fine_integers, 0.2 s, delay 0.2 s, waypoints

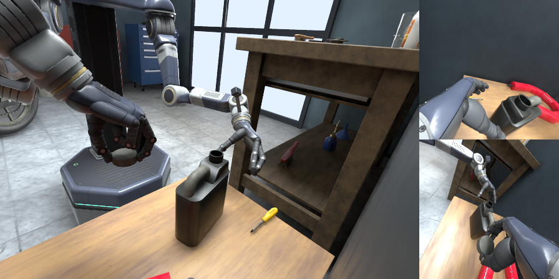R 626 -206 248, 0 0 -100, 34 94 0, 36, tips 16 21 124, 24 73 125, 6 72 126, -10 43 56, -22 42 51. L 671 82 157, 13 -85 -50, -99 -15 0, 96, tips 15 12 123, 21 -106 124, 4 -106 125, -12 -105 122, -28 -103 103. Camera 966 -333 453, -63 65 -43, 69 72 8
62562,-20597,24829,5460,30932,26,3638,1575,2128,12402,2419,7304,12532,647,7227,12554,-996,4267,5626,-2179,4182,5119,67126,8222,15711,17295,-14768,9890,9600,1544,1190,12313,2147,-10626,12403,393,-10585,12509,-1224,-10531,12195,-2777,-10306,10275

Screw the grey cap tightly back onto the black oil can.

62553,-20619,24820,5466,30932,18,2089,1641,4131,11904,2284,6218,12325,625,6249,12268,-1023,4217,5633,-2143,4187,5129,65562,6150,14681,17295,-14767,9884,9600,1635,1176,12318,2155,-10624,12418,385,-10636,12504,-1218,-10559,12166,-2774,-10352,10247
